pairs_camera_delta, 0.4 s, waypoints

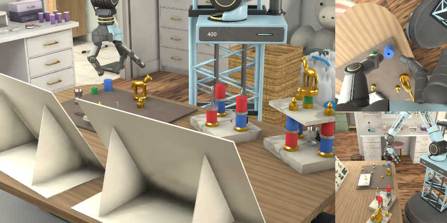R -224 -161 2137, 2 94 34, 95 -13 30, 41, tips 0 -33 176, 30 124 157, 0 31 178, -30 124 157. Camera 659, -2 -94 -34

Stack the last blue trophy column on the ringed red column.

position x=-1 y=+9 z=+4 rotation rx=+0.2 ry=-0.1 rz=+0.4 thumb thumb_x=+0 thumb_y=+0 thumb_z=+0 index index_x=+0 index_y=+0 index_z=+0 middle middle_x=+0 middle_y=+0 middle_z=+0 ring ring_x=+0 ring_y=+0 ring_z=+0
